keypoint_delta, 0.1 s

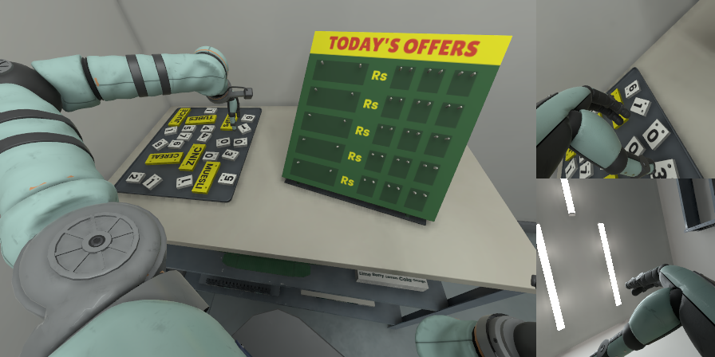R 223 167 13, -25 -88 39, 73 -44 -52, 81, tips 13 -10 103, 18 89 104, 3 90 105. L -133 348 538, -2 100 -3, 0 -3 -100, 56, tips 13 -5 105, 18 -74 106, 4 -74 105. Base. Head 39 42. Camera 482, -8 75 65, 99 10 0

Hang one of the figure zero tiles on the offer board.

R500500500t500500500i500500500m500500500 L461536524510501505497499504t500500500i500500500m500500500 B500500500
